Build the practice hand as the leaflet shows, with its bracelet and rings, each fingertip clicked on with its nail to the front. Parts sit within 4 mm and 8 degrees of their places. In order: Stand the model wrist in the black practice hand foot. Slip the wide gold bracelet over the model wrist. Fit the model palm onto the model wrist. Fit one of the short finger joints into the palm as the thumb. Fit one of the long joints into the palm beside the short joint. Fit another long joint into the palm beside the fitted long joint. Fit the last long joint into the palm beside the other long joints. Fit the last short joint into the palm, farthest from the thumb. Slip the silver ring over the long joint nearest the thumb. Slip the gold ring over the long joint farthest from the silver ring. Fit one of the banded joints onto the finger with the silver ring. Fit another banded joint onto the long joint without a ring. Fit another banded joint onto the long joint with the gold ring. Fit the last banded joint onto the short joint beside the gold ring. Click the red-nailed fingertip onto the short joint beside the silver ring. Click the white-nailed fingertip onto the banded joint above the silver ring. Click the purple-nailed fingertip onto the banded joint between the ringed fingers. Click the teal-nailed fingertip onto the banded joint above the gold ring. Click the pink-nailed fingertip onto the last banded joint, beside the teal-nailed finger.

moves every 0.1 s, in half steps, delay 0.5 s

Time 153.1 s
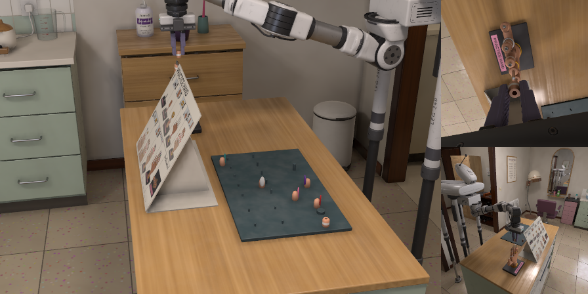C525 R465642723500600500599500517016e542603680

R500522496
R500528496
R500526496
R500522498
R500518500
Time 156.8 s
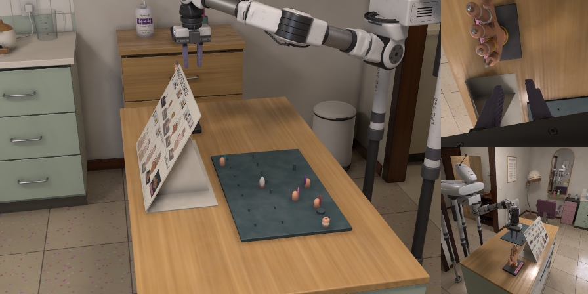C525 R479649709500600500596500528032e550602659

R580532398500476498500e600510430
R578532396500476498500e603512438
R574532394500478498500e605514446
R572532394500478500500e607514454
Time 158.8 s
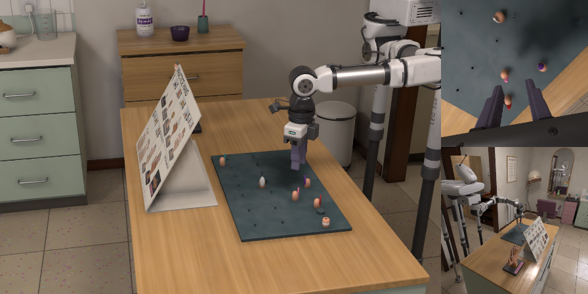C525 R552682597500600500546500589032e640617611

R515530448498490500500
R505524476
R500514492
R500506498
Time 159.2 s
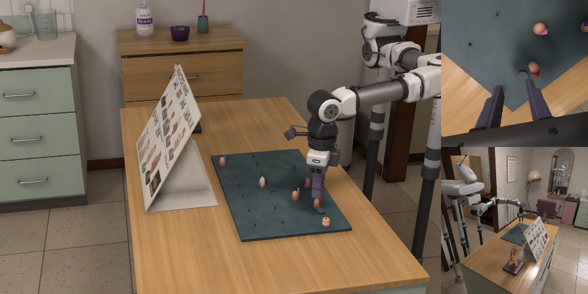C525 R562688572500600501532499595032e643622611

R500502500
hold
hold
R498512500
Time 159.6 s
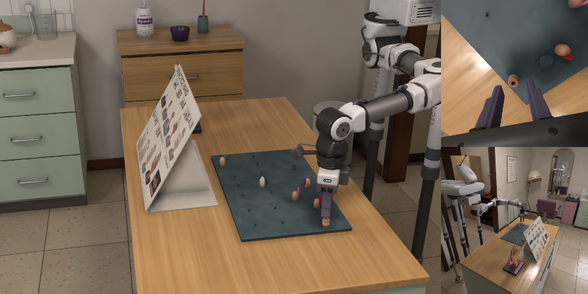C525 R565694563500600500526500596032e641626610

R500526500
R500534500
R500530500500498500468
R500518500
R500508500500500500500
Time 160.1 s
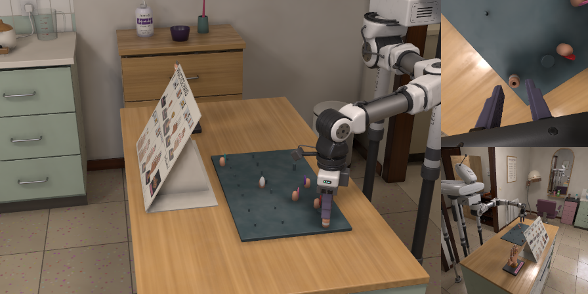C525 R565695562500600500527500596032e641627610

hold
hold
hold
hold
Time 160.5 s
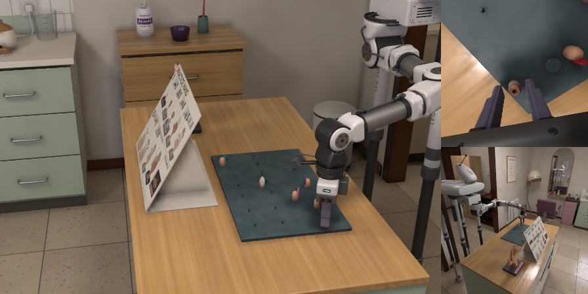C525 R565701562500600500526500597032e641630610

hold
R500488502
R500474506e506480502
R497456528500504500500e514466504
R497444556500510500500
R492444588500514500500
R488450610502518500500e532466511
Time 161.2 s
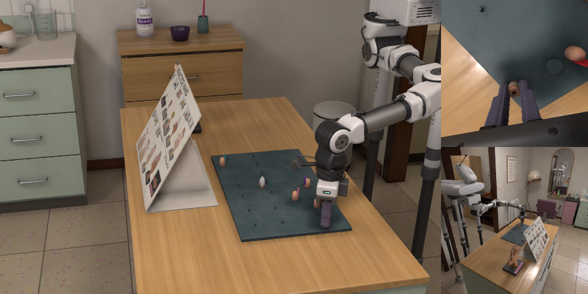C525 R565701562500600500526500597016e641630610

R481460622502520500500e520468508
R477466626502520498500e510472506
R473470627502522498500e500474504
R469472627502522500500e486480500
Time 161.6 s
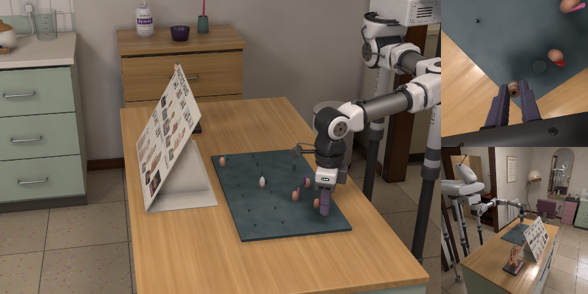C525 R564693568500600499529501596016e644625611

R465470625502522500500e474480497
R461470623502522500500e460478495
R455470623502524500500e446478495
R449468621500524500500e430476495
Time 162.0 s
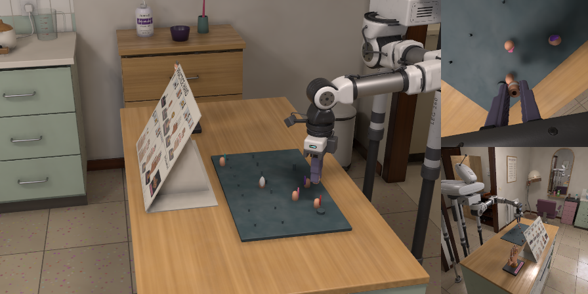C525 R561684592500600499542501591016e648618613

R448470617500522500500e420480496
R444468615502522500500e412482498
R440470613502522500500e400482504
R434468611500522500500e390478512
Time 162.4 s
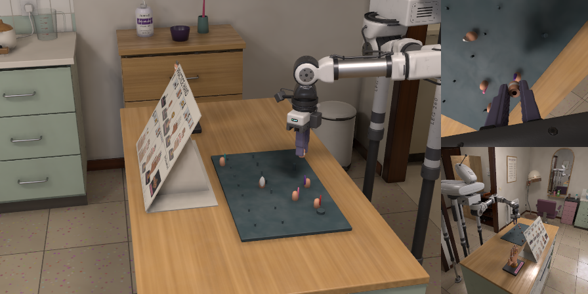C525 R554678618500600500555500583016e644613612

R430470607500522500500e386480520
R426468604502524500500e385482528
R422468602502524502500e383484538
R418468598500522502500e385486546
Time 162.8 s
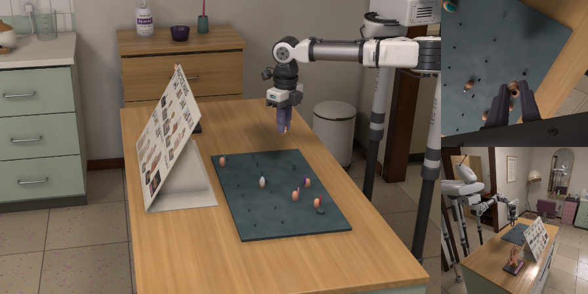C525 R543672642500600500568500573016e628609612

R414470594500522500500e387490554
R412470592500522500500e391490564
R408470588500522502500e396494570
R404470586500522502500e400498578
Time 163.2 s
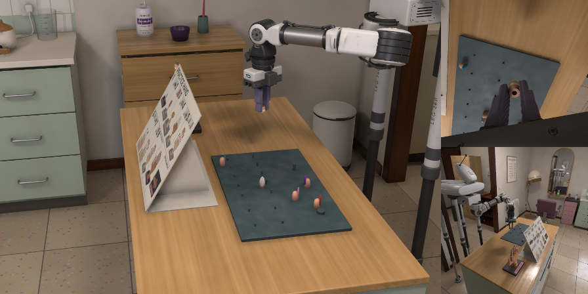C525 R529665665501600500579500561016e604604616

R400472582500522502500e404500586
R398472578500522502500e410502594
R394470574500520502500e418504600
R394472570500520502500e424506608
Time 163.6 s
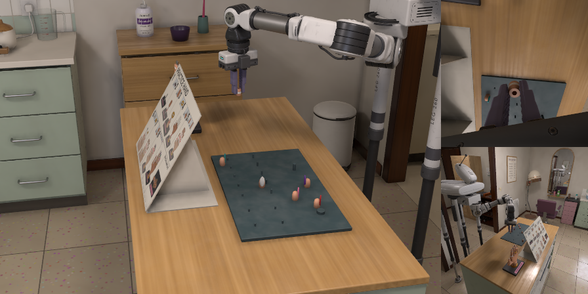C525 R511659684501600500588499547016e580602627

R405476560500518502500e436506607
R419480548500516502500e450510597
R441486531500510502500e468506573
R464492517500506502500
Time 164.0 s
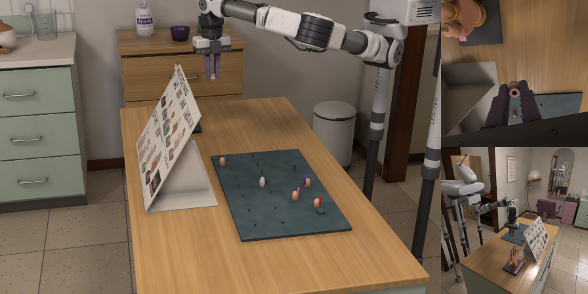C525 R491653702501600500595499533016e560602645

R482496506
R492498500
hold
hold
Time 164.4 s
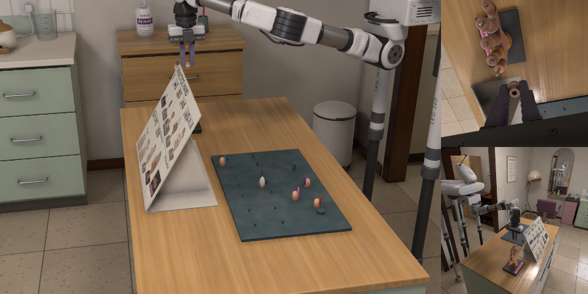C525 R471647715501600500598499520016e546603667

hold
R500512496
R498524494
R498530492
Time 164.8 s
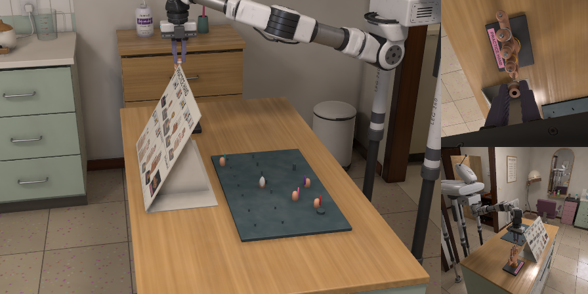C525 R466646717500600500598500517016e544604674

R500526494
R500520498
R500516500
R500512500
hold
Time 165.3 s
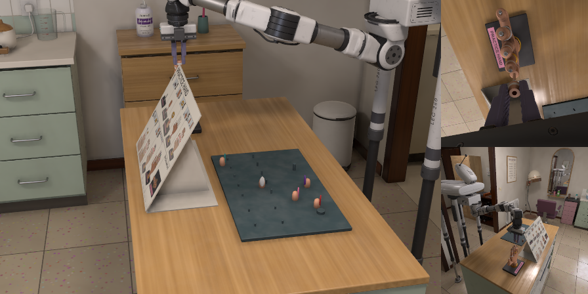C525 R466648717500600500598500517016e543605673

hold
hold
R500506500
R500514500
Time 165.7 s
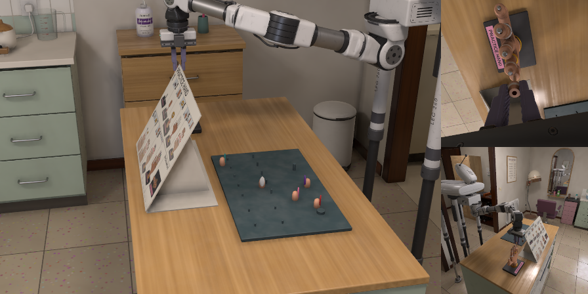C525 R466653716500600500598500517016e543607671

R500524500
R500528500
R500526500e500508494
R500520500500500500512e498504498
R500510500
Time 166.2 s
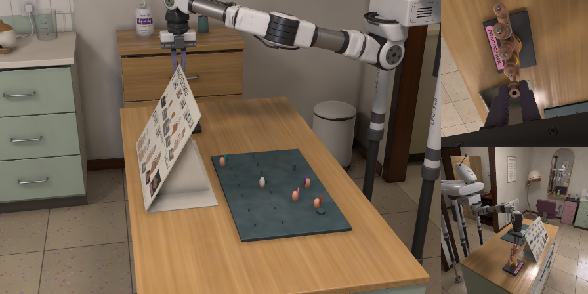C525 R466654716500600500598500517016e543608671

R500506500
hold
hold
hold
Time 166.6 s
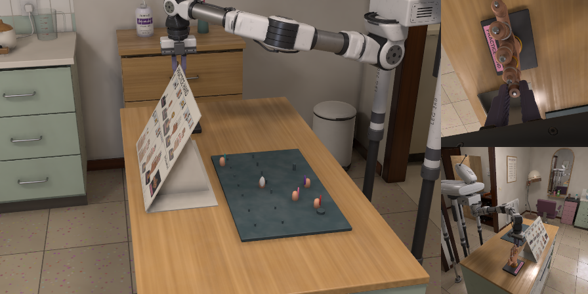C525 R466659716500600500598500517016e543610670

hold
hold
R500486500
R502472500500500500503
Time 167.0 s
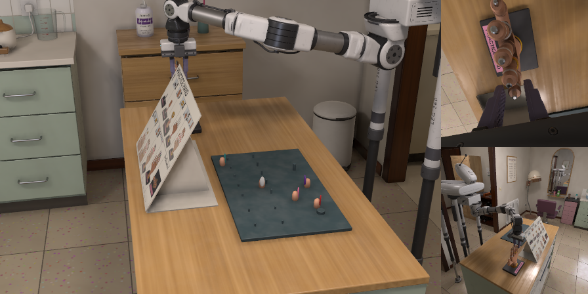C525 R466661716500600500598500517028e543611669

R508454494500496500500
R520444484500488500500e516464484
R543434465500478500500
R567436445500470500500
R577450438500464500500
R577472436500458500500e564464419
R580502430500456498500e572476416
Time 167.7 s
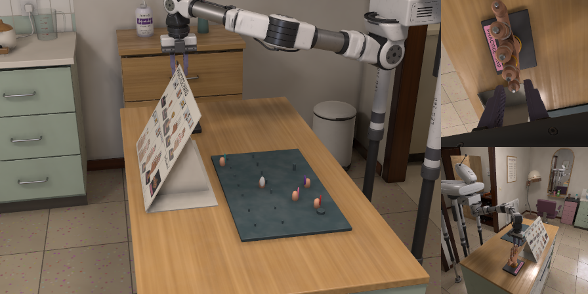C525 R467656716500600500598500518029e543608669

R588524420500454498500e578494408
R592536412500452498500e582524400
R592540408500450498500
R588542406500448498500
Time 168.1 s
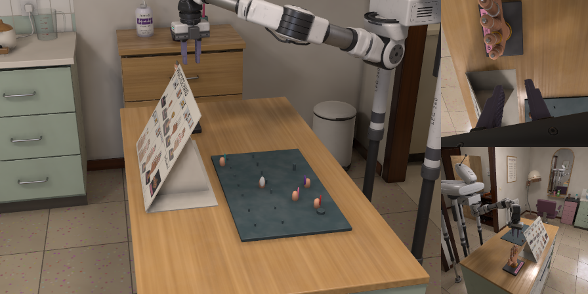C525 R478643706499600500593501537031e553600656

R588542406500448498500e606510426
R586544402502448500500e611508436
R582544400502448500500e615510444
R578542398500448498500e611510456
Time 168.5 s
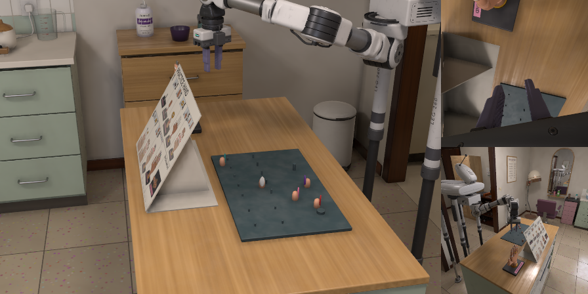C525 R496646691499600500576501565031e568598638

R576540398500450498500e609510466
R574542396500450498500
R572542396500448500500
R568542393500448500500e600516488
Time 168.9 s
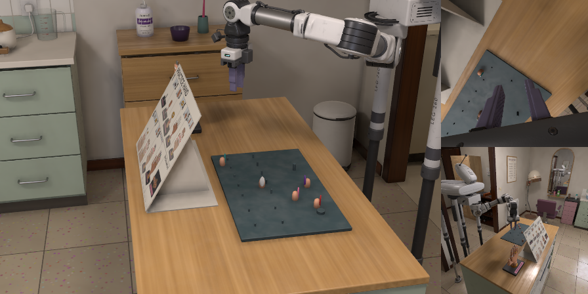C525 R514655671499600500547501588031e590601622

R564542391500448500500e592512496
R562542387500450498500e582512500
R560540387500450498500
R556540385498450500500
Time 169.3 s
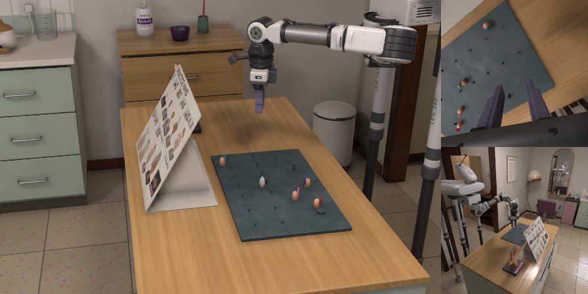C525 R530663650500600500512500599031e613604614

R554540385498450500500e556524503
R552542383500450500500e544516505
R548540385500452500500
R540540397498458500500
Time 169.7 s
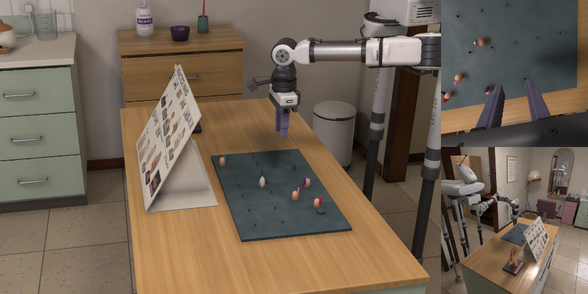C525 R544672627500600500475500597031e633608612

R532540415498466500500
R519534446498478500500
R509526476500488500500
R500514494e498498500
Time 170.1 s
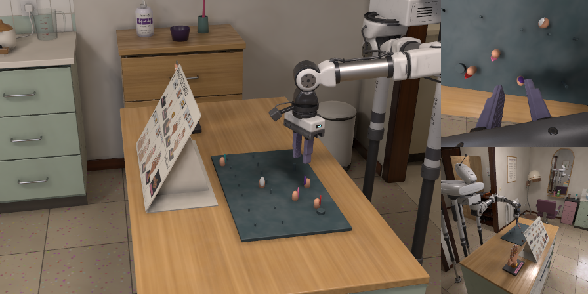C525 R555681603500600501442499582031e645612613

R498508498e496494500
Re498498500
R500500500
hold
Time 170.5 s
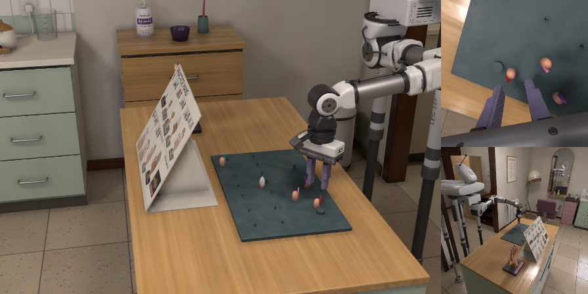C525 R563689585500600500424500565031e648618613

hold
hold
R500508500500498500500
R500518500
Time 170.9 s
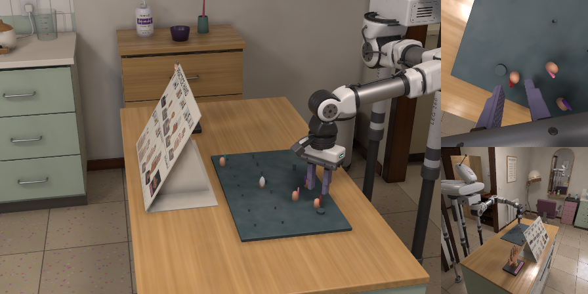C525 R563691584500600500423500563031e647618612

R498532500
R498540500
R500538500
R500526500498498500469
R500514500
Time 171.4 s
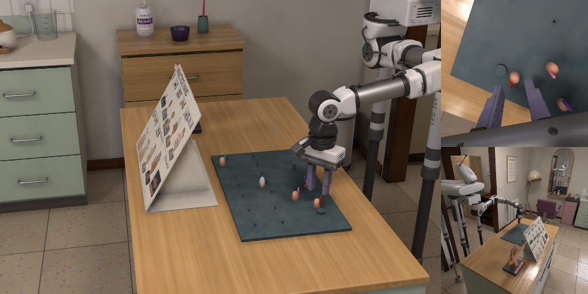C525 R563692584500600500422500563031e647618612

R500506500500500500500
hold
hold
hold
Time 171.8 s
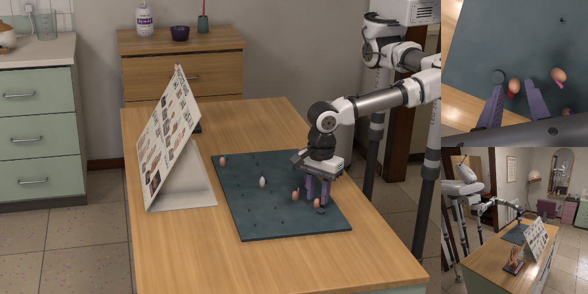C525 R563699584500600500422500563031e647623612

hold
hold
R500488502
R498472506500502500500e500478502
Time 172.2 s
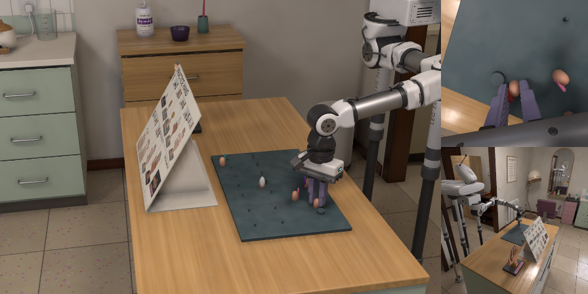C525 R563700585500600500422500562016e647624612

R488452522500510500500
R473438543500522500500
R454438573500536500500
R440446593500546500500e460470497
R434456607500550498500e448470497
R432462609500552498500e440480495
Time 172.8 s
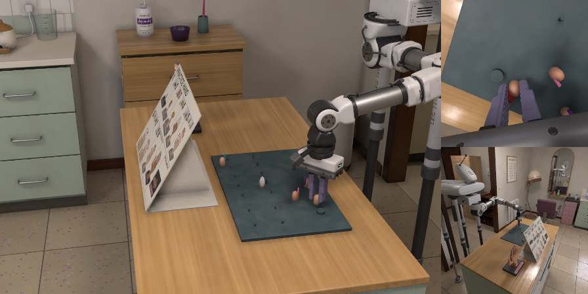C525 R562695586500600500423500564016e647620612

R432464609502554500500e432484497
R432464609502554500500e428484498
R432464609502552500500e424488500
R432464609500552500500e416488504
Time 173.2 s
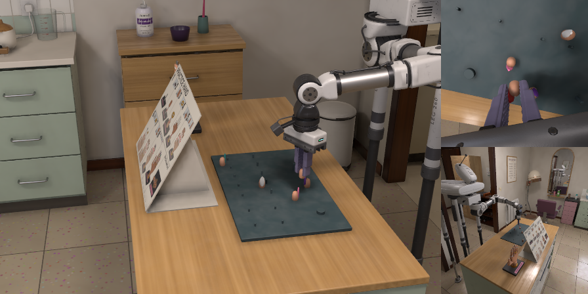C525 R552685601500600499442500582016e642615612

R432464609500552500500e410486510
R432464609500552500500e406488516
R432464609502552500500e402490522
R430464609502554500500e399492528
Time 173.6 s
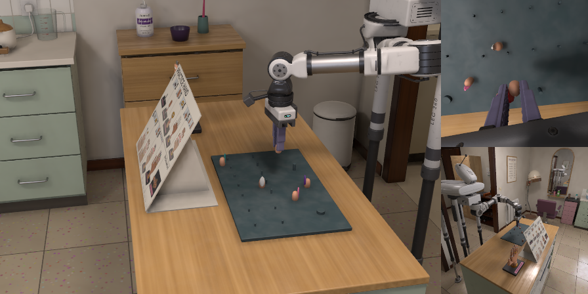C525 R538677624500600500477500597016e629611611

R432462609500554500500e397492536
R432464609500552502500e399490544
R432464609500552502500e401490552
R430464609500552500500e401492560
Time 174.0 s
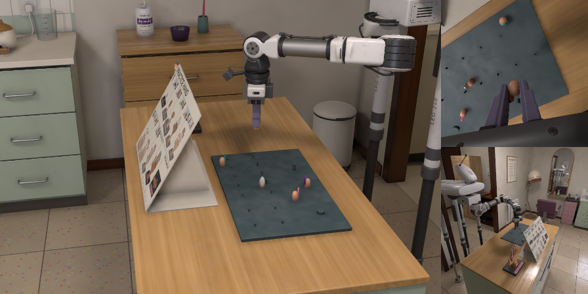C525 R524670646500600500514500599016e610608613

R432464609500552500500e403494568
R432464609500552500500e408496574
R432464609500552502500e412494584
R430464609502552502500e416494592
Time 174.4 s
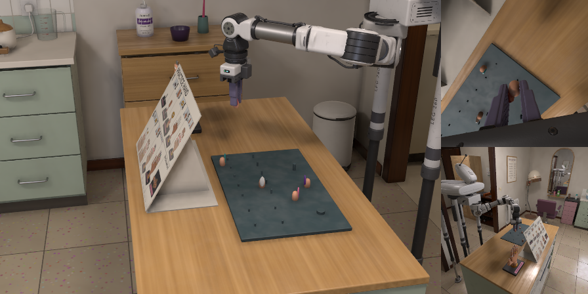C525 R509662669500600500550500586016e589606621

R432464609500554500500e422494600
R432464609500554500500e428496608
R432464609500552502500e436496617
R430468609500550502500e443498629
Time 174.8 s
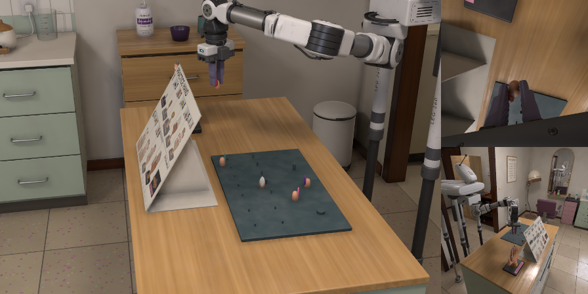C525 R495654691501600500579500561016e568605635

R430478607500550502500e451504637
R434492603500548502500e461510639
R446514583500540502500e474516617
R461532561500532502500
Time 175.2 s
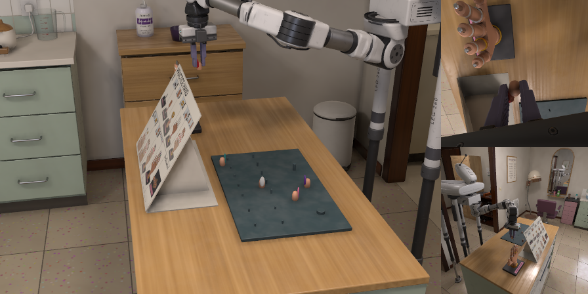C525 R481647714501600500596499527016e551604656

R471554537500522502500
R479568524500514502500
R488558514500508502500
R494536510
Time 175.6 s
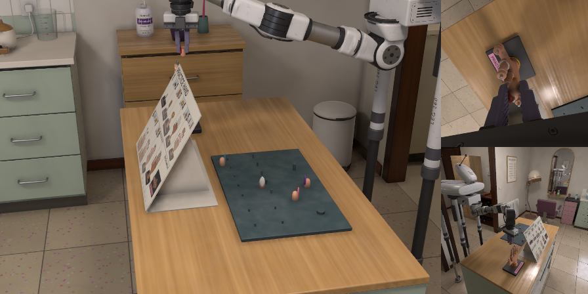C525 R467643736501600500600499492016e541605684

R496518504
R498508502
hold
R500500500
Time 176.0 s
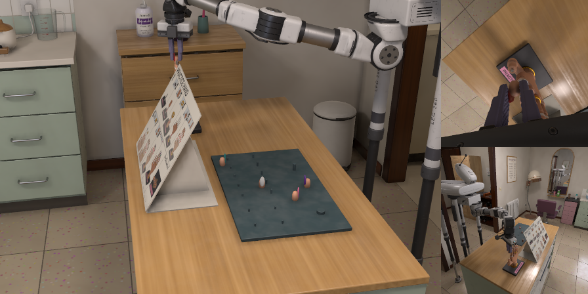C525 R462654744500600500597500478016e538611697

hold
hold
R500508498
R502516498
